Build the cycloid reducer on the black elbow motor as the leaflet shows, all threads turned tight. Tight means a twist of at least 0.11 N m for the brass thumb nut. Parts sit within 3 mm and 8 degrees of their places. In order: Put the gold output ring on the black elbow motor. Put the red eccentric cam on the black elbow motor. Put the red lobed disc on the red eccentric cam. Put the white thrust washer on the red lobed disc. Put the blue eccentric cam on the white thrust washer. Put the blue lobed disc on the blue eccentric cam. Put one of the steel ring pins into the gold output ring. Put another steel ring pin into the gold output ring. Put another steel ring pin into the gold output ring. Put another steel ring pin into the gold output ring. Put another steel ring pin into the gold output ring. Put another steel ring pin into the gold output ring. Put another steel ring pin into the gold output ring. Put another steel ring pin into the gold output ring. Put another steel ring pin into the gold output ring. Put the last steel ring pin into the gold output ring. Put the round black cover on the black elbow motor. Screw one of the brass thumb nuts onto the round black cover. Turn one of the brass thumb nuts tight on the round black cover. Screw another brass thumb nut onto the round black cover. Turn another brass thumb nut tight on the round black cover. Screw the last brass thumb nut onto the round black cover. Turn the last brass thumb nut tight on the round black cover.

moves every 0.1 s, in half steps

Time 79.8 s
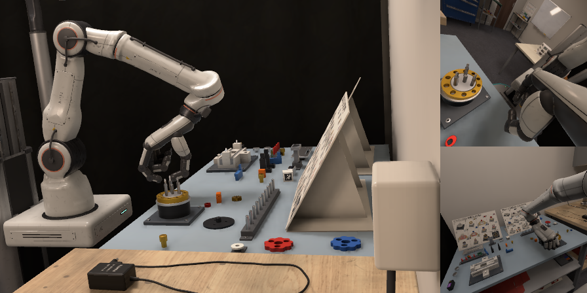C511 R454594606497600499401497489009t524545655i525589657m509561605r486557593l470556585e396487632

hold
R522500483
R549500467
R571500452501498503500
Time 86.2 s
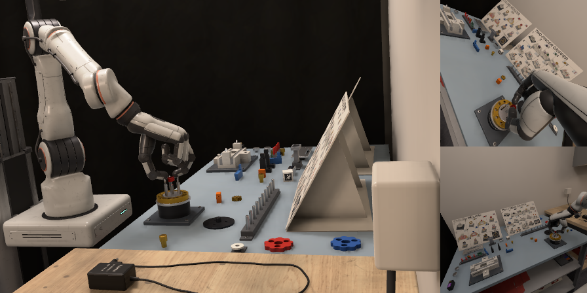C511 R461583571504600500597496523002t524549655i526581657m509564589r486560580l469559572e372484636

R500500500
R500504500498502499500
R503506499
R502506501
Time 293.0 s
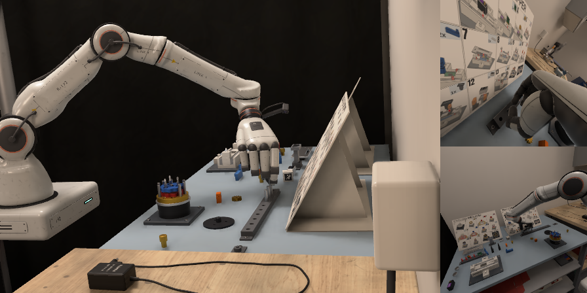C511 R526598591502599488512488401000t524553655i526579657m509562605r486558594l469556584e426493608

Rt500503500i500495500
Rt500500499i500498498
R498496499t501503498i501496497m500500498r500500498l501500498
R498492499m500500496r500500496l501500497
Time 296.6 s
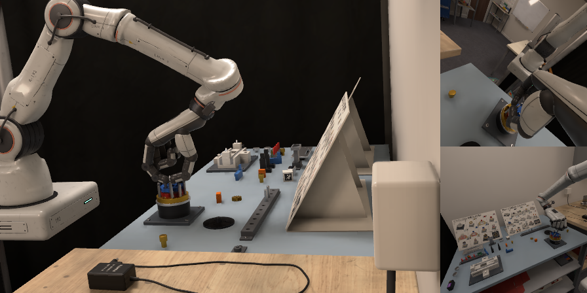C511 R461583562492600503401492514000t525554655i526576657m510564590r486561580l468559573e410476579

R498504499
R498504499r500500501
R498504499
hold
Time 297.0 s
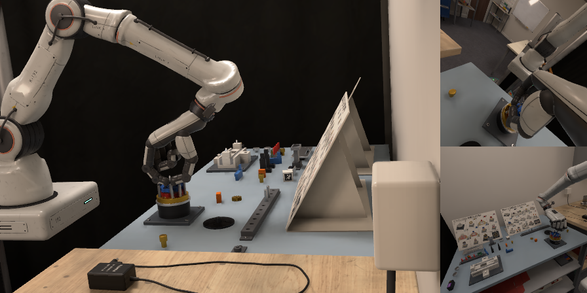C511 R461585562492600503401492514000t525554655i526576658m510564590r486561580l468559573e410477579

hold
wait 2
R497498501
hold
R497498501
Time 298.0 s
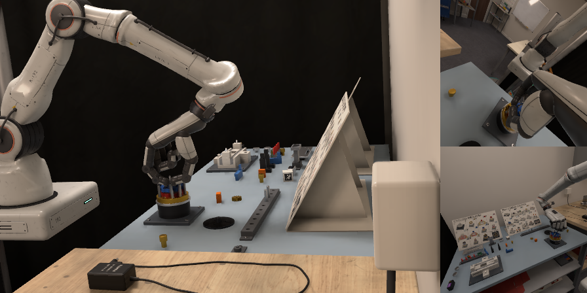C511 R461585562492600503401492514000t525554655i526576658m510564590r486561581l469559573e410477579

R498504499
hold
R497500501
hold
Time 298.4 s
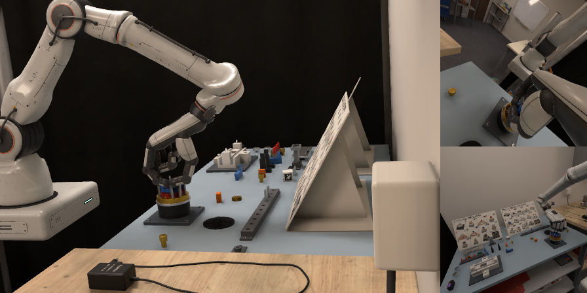C511 R461586562492600503401492514000t525554655i526576658m510564590r486561581l469559573e411477579

hold
hold
Rt500502499i500498499
Rt500500499i500499500
Rt500499500i500501500
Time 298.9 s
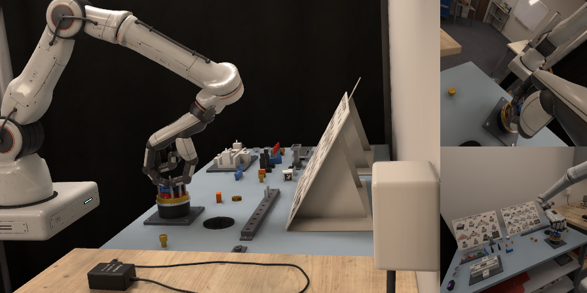C511 R461586562492600503401492514000t524554654i526576658m510564590r486561581l469559573e411477579

Rt500498500i500502500
Rt500497501i500504500m500500501r500500501l500500501
Rt500495500i499508499m500499507r500497504l500499502
Rt500497500i499506499m499498510r500497506l501496505
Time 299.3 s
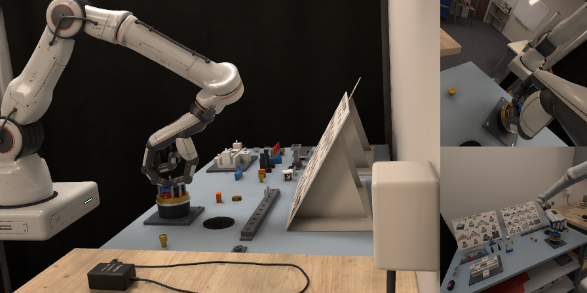C511 R461586562492600503401492514001t524550655i526582657m510563594r486559583l468559575e411477579

Rm499498511r500496506l501498504
Rm500500503r500497505l501498507
Rm500500503r500498504
R496496498m500500503r500500503l501499506
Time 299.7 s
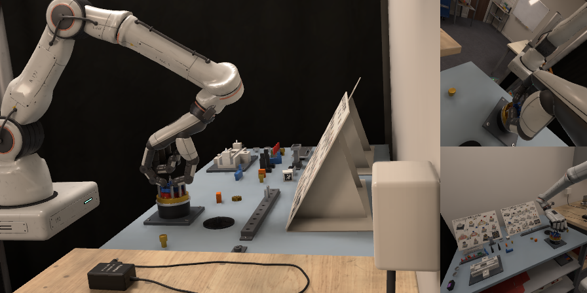C511 R461586562492600503401492514003t524549655i525585657m509561601r486555590l469556582e411477579

R496494498m500500503r500500502l501500503
R498490499m500500503r500501502
R498488499m500501502r500501502
R498486499r500501502
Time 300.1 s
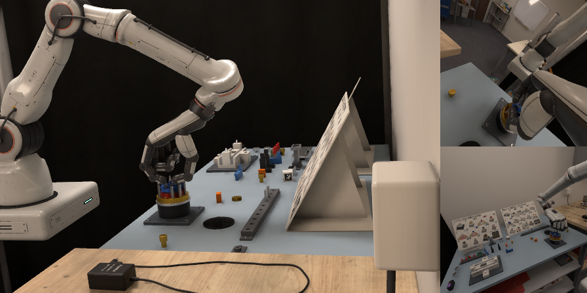C511 R461584562492600504401492514003t524549655i525585657m509561605r486556592l470556584e410476579

R497484501r500501502
R499472502500494500500
R502454501500482500500
R517450507500460500500
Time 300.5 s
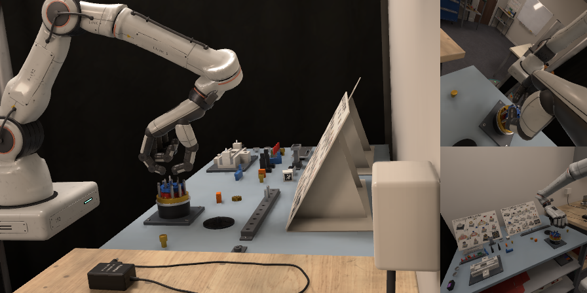C511 R462576562492600503400492504003t524549655i525585657m509562605r486557594l470556584e408475581

R545464517499434502500
R573486527497418503500
R592510535495414502500
R601524539496414500500
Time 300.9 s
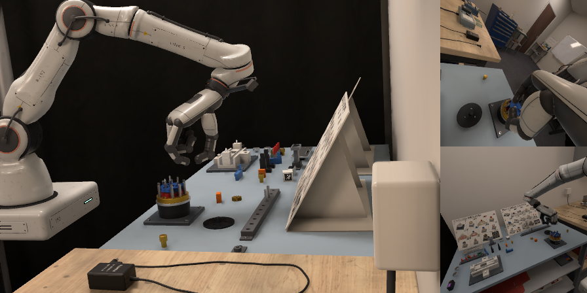C511 R479575568490599497416490447003t524549655i525585657m509562605r486557594l470556584e412478589

R605528539496412498500
R603528538497412497500
R603526538500412496500
R602526537500412496500
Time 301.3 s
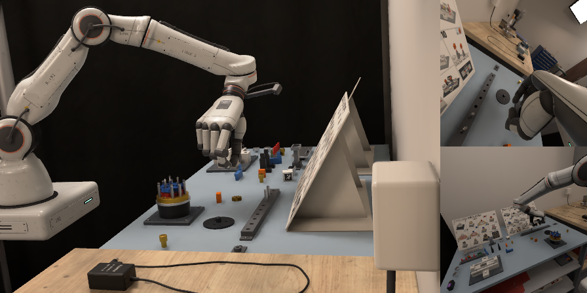C511 R502581576494599490466489407003t524549655i525585657m509562605r486557594l470556584e418483599

R602524537498414495500
R594530534499414493500
R577538529501418494500
R553544518501430492500
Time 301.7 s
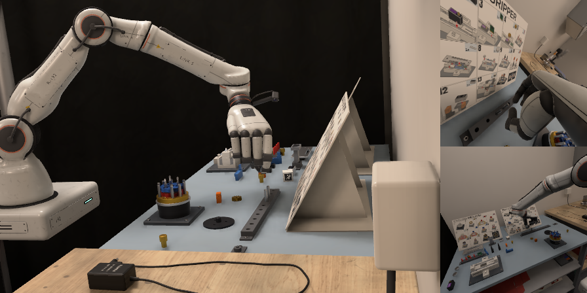C511 R522589582501599488526488404003t524549655i525585657m509562605r486557594l470556584e417483602

R527548509501450492500
R505538504502470494500
R497518501
hold
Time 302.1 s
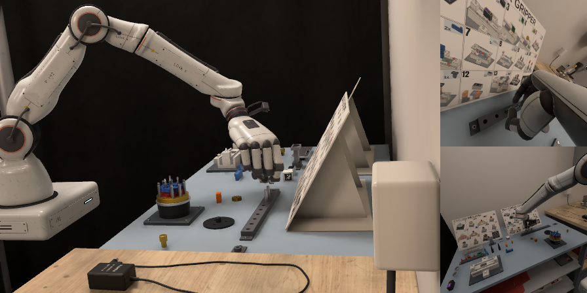C511 R524595583505599489543488411003t524549655i525585657m509562605r486557594l470556584e415481601

hold
hold
hold
R499506497
R499514497501500498500
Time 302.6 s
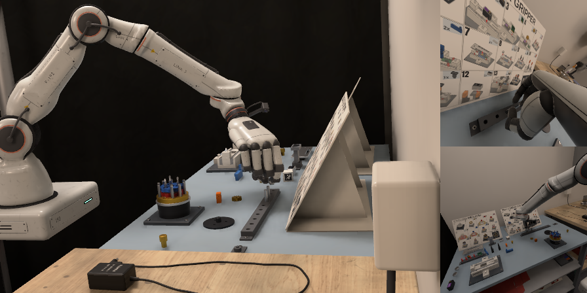C511 R524596583506599489543488411003t524549655i525585657m509562605r486557594l470556584e416481601

R497514497
R497510497
hold
R498502499
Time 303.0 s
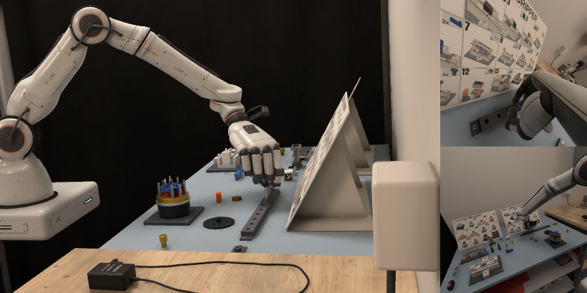C511 R524598583506599489543488411003t524549655i525585657m509562605r486557594l470556584e416482601

hold
hold
Rt500503500i500497500
Rt500505500i501495500
Ri501495500
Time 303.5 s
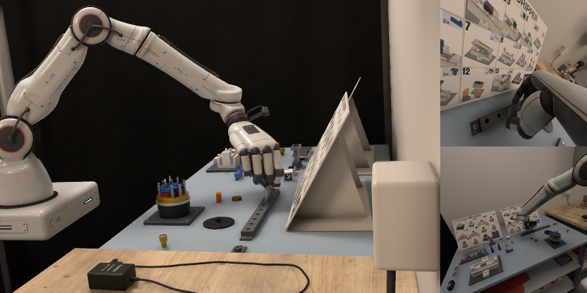C511 R524599583506599489543488411000t524552655i526581657m509562605r486557594l470556584e417482601

Rt500504500i501495500
Rt500503500i500495500
Rt500503500i500495500
Rt500500499i500498499
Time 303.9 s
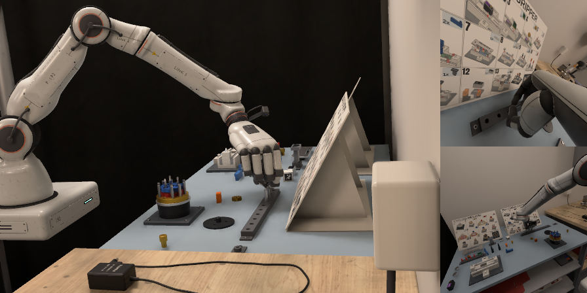C511 R524598583506599489543488411000t524554655i526578658m509562605r486557594l470556584e417482601

Rt501503497i501496497m500500498r500500498l500500498
Rt501507496i501493495m500499495r500500496l501500496
Rt501509495i501492495r500500496
Rt501506497i501495497m500500495r500500496l501501496
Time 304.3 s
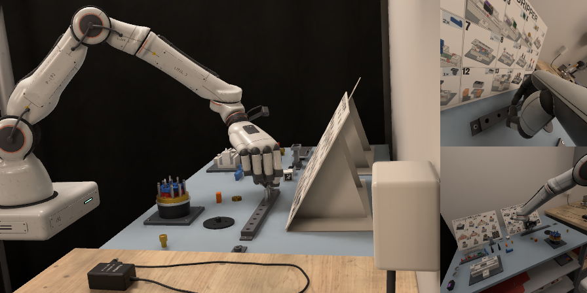C511 R524599583506599489543488411000t524554654i526577657m509561601r486557590l470556581e417482601

R496494498t501504498i501497498m500500495r500500496l501501496
R498490499r500500496
R498488499m500500496r500501496l500501497
R498486499m500500496r499501496l500501497
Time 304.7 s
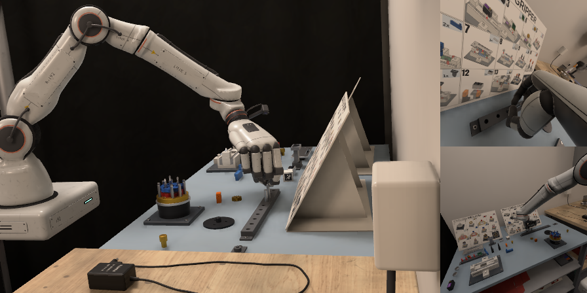C511 R524597583506599489543488411000t525554654i527577657m509562595r487557585l470557577e416481601

R498482499
R498476499m500501497r499501497l500501497
R496464498500506500500
R494450498500516500500
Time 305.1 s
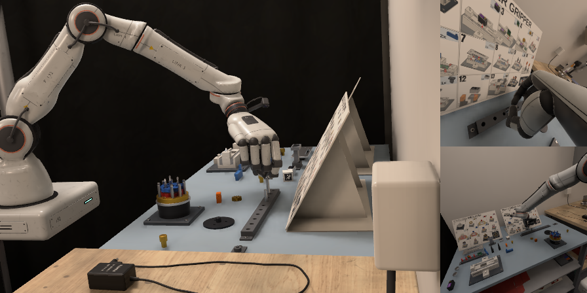C511 R524591583506599489540488409000t525554654i527577657m509563592r486558582l469559573e414480601

R488446497500536500500t500504498m500501498r500502499
R477450497500556500500t500505498i500496498r500502499
R460460498499568502500t501506497i501495497m500501498r500502498l500501499
R442468497501572503500t501507497i501494497r499502498
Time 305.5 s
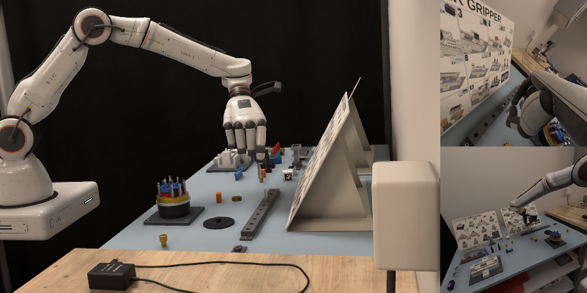C511 R517581582502599488499488401000t525554654i526577656m509564590r486560580l469559573e417482603

R426476495501576503500t501508496i501493496
R416476492501582503500
R414478492500584504500
R413478491500584504500t501509496i502492496
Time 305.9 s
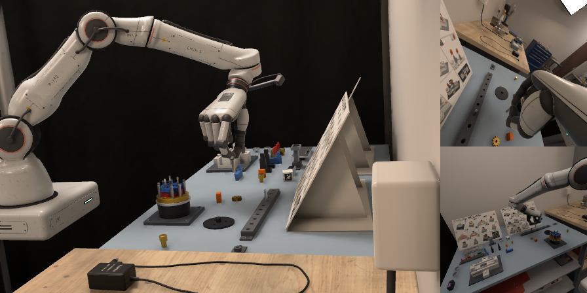C511 R500575581496599490442489419000t525554654i526577656m509564589r485561579l469560572e420485601

R413480491502584505500
R413478491502584505500
R411478490502584505500
R411480490503584503500
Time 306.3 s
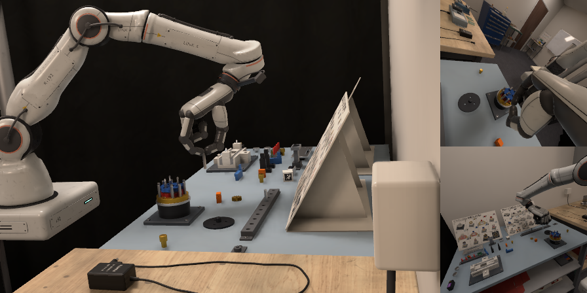C511 R481571580491599496406490468000t525554654i527577657m509564589r485561579l469560572e418483594

R420488490503584503500
R430500492503582503500
R447522492502578505500
R466540494503570503500
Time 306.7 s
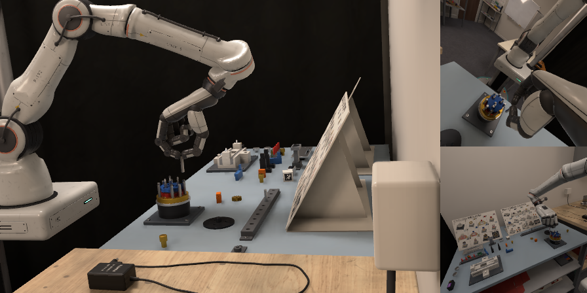C511 R468573579490599502404489527000t525554654i527577657m509564589r485561579l469560572e412477585

R483552495504546502500
R491552496502520501500
R496534500
hold
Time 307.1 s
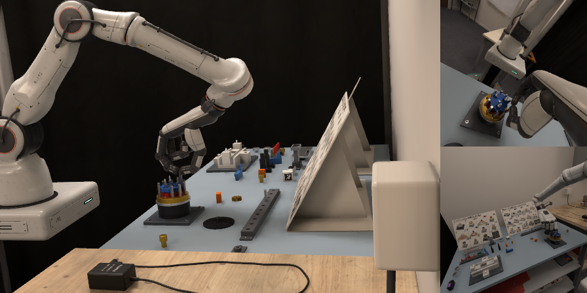C511 R467582579489599504409488541000t525554654i527577657m509564589r485561579l469560572e414479582

hold
Rt500506497i500494497
R496500498501500498500t500504498i500496498
R493502497498500495500
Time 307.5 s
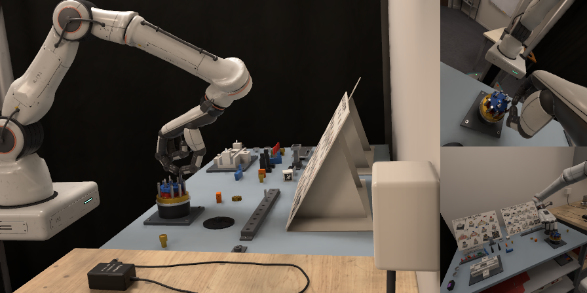C511 R467583579490599504409489541000t524554654i526578657m509564589r485561579l469560572e413479582

R491504496494500493500m500500501r500500501
R493502497
R494502498
R497502497
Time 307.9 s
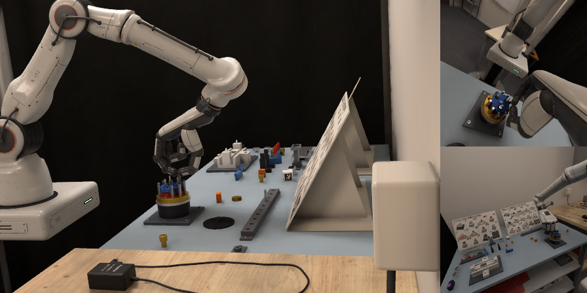C511 R466584578493600502409493541000t524554654i526578657m509564590r485561580l469560572e411477582

R496504498
R496504498l501499501
R498504499
Rt501505498r500500499
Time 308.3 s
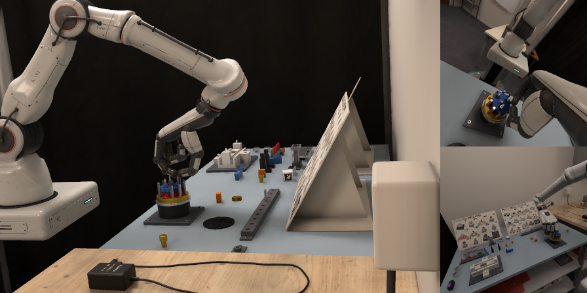C511 R466584578493600502409493541000t524555654i526578657m509564590r485561581l469559573e411477582

Ri501494497m500500499
Rt501506497l500500499
Rt501507497i501493496
Rt502509496i502491495r500501499
R496502498
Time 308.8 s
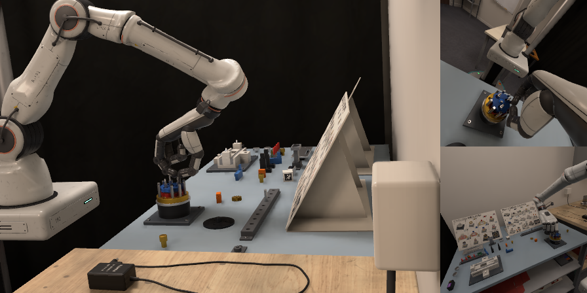C511 R466584578493600502409493541000t524555654i526578657m509564589r486561580l469559572e412477582

R496504498
hold
hold
R498498499
R498492499
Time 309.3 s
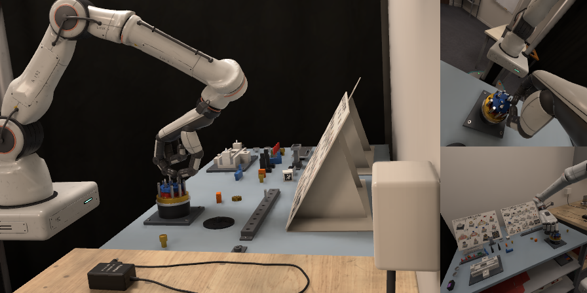C511 R466584578493600502409493541000t525555654i527577657m509564589r486561579l469559572e411477582

R498492499t501507497i501493497l501501500
Rt501504498i500495498
Ri500496498
Rl500500501
